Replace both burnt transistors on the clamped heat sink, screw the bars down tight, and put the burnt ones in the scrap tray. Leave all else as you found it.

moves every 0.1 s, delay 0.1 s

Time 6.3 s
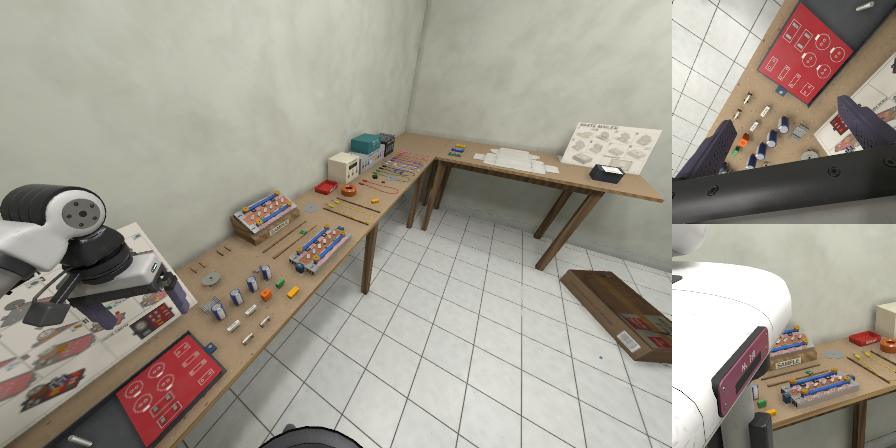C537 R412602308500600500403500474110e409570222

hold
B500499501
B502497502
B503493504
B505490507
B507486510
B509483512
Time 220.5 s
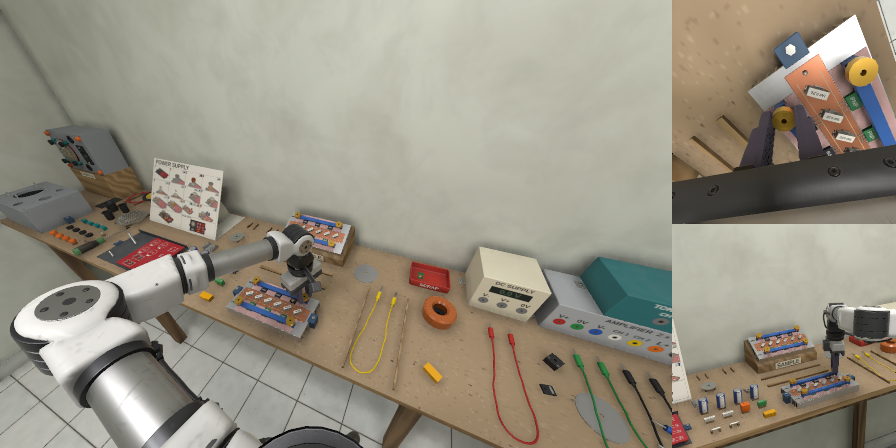C537 R475653355500600500439500421022e417574289

R499500500500444500500
R499500500500444500500
R500500500500444500500
R500500499500444500500
R499500499500444500500
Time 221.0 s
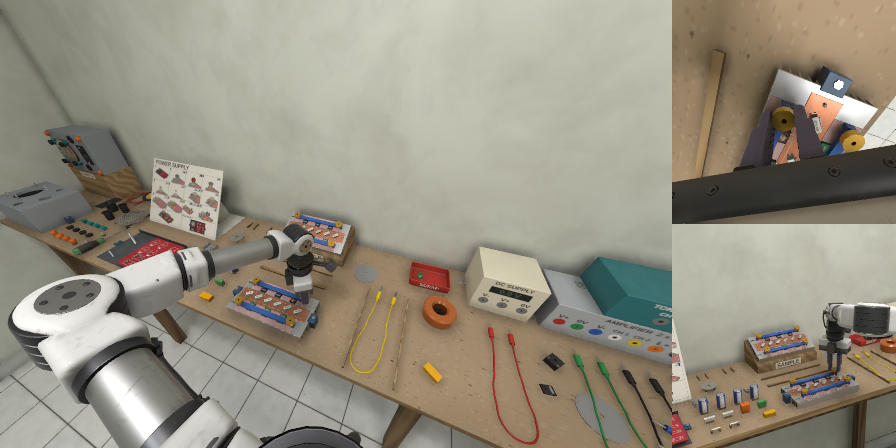C537 R475653355500600500532500405022e418572289

R499500499500444500500
R500500499500444500500
R500500499500444500500e500497499
R500500499500445500500
R500500499500445500500
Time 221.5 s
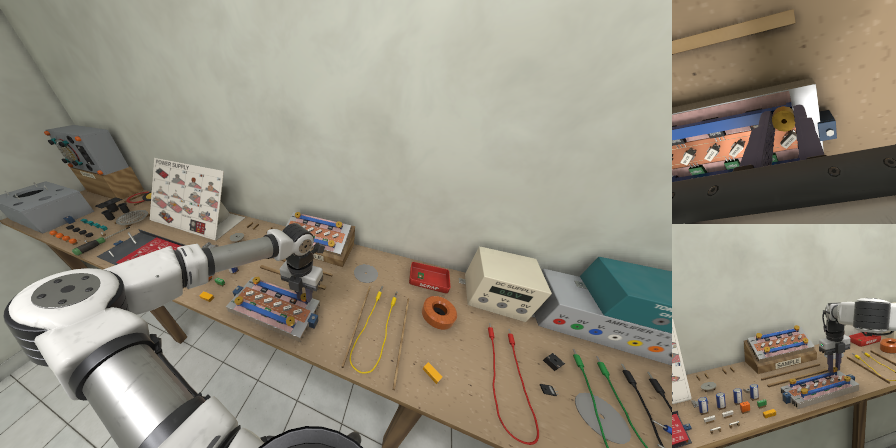C537 R475653355500600500597500474022e418569290

R500500499500444500500
R500500499500444500500
R500500499500444500500
R500500499500444500500
R500500499500444500500
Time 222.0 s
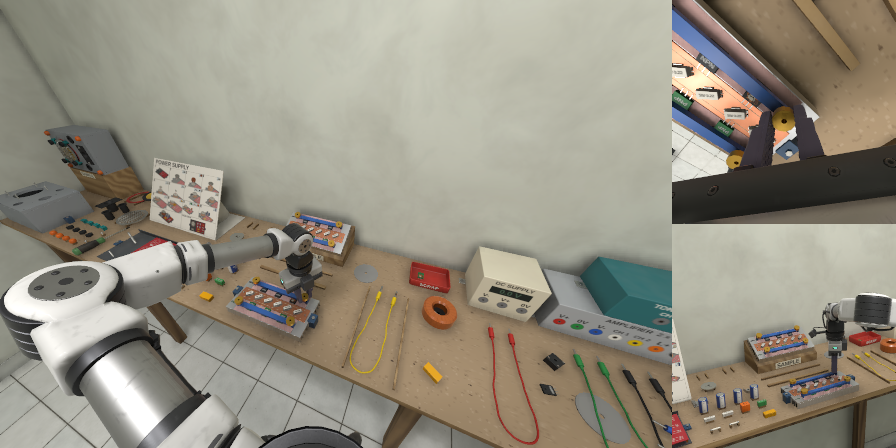C537 R474653355500600500575500566022e419566290

R500500499500444500500
R500500499500444500500e502494500
R501500499500444500500
R501500500500444500500
R500500500500448500510
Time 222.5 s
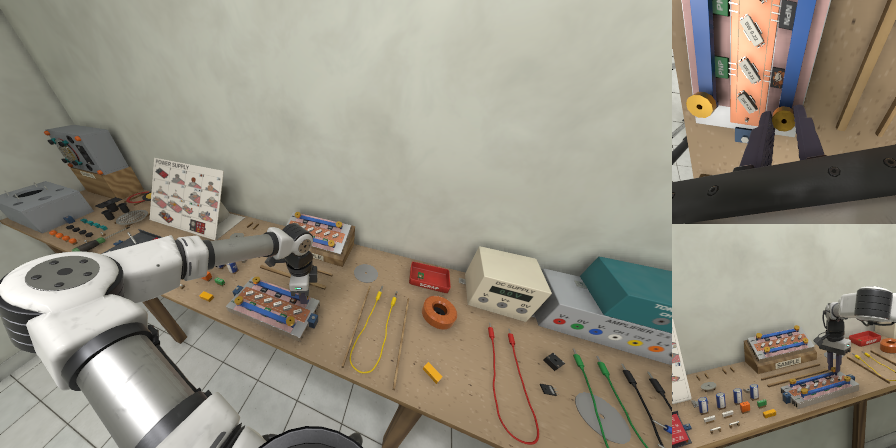C537 R474653355500600500487500599022e421562290

R500500500500466500500
hold
hold
hold
hold
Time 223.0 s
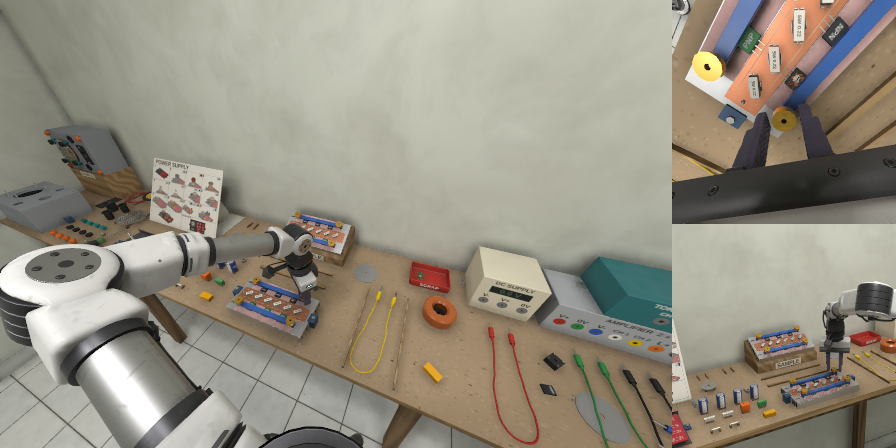C537 R474653355500600500450500586032e422559290

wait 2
R500500500500521500500
R500500500500543500500
R500500500501555500500
R500500500501556500500
R500500499500556500500
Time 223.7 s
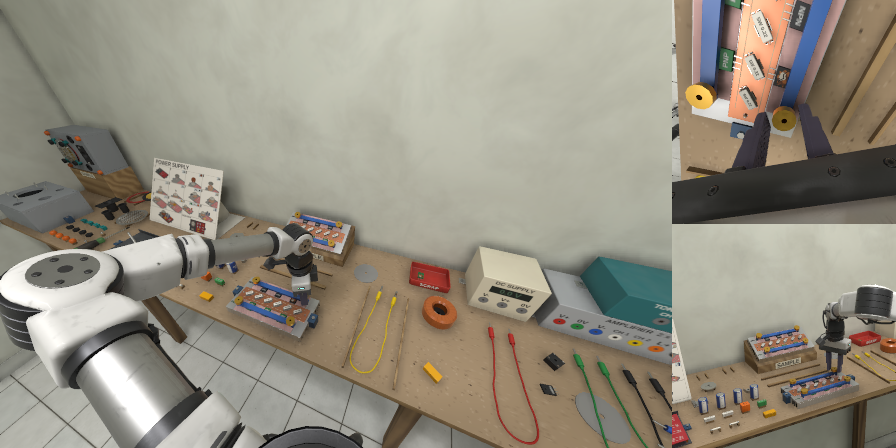C537 R474653355500600500495500600032e421562290

R500500500500556500500
R500500501500556500500
R500500500500556500500
R500500500500556500500
R500500500500556500500
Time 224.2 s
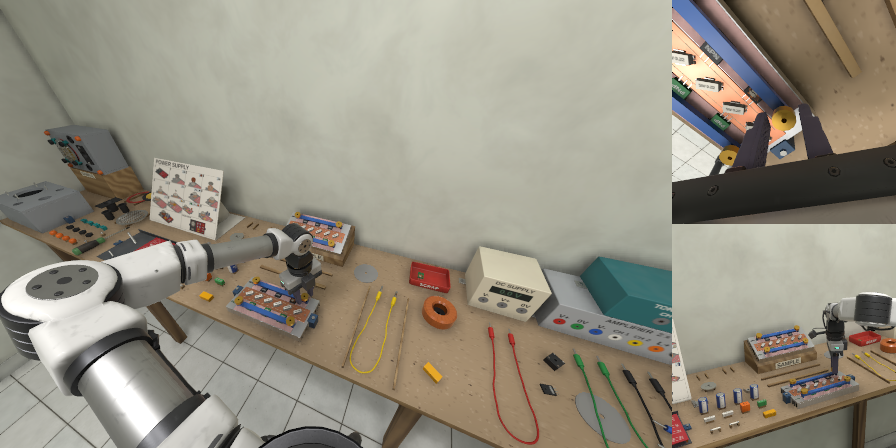C537 R475653355501600500580500559032e419566289

R500500500500555500500
R500500500500555500500
R500500500500556500500
R500500500500556500500
R500500500500556500500
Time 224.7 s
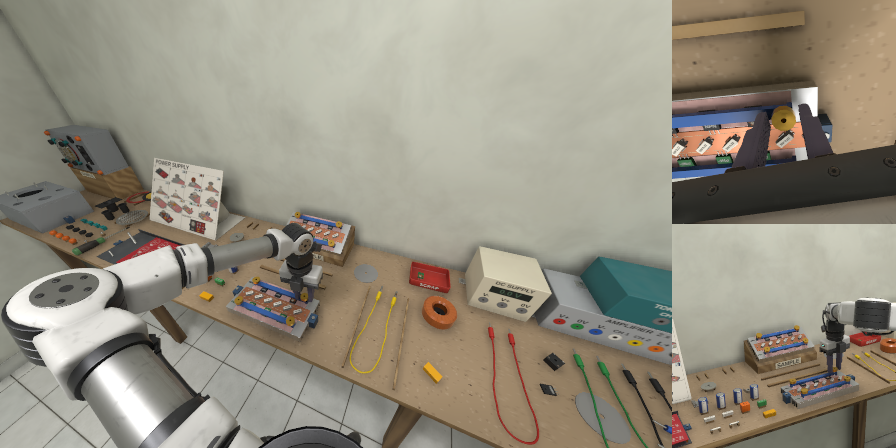C537 R475653355500600499594500466032e418569289

R500500500500556500500
R500500500500556500500
R500500500500556500500
R500500500500556500500
R500500500500552500500
